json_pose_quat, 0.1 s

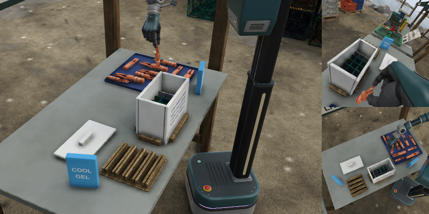R 423 -115 330, -19 11 -98, 47 88 0, 10, tips 15 28 124, 15 64 125, 7 43 70, -10 41 62, -21 40 56. Base. Camera 633 1427 1063, -13 -80 -58, -99 13 4
{"arm": {"position": [0.423, -0.115, 0.330], "rotation": [0.106, -0.240, -0.964, -0.029], "gripper": 0.010, "thumb": [0.015, 0.028, 0.124], "index": [0.015, 0.064, 0.125], "middle": [0.007, 0.043, 0.070], "ring": [-0.010, 0.041, 0.062], "little": [-0.021, 0.040, 0.056]}, "base": [0.000, 0.000, 0.000]}

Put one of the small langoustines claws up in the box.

{"arm": {"position": [0.385, -0.075, 0.357], "rotation": [0.109, -0.248, -0.962, -0.034], "gripper": 0.000, "thumb": [0.016, 0.031, 0.124], "index": [0.015, 0.061, 0.124]}}
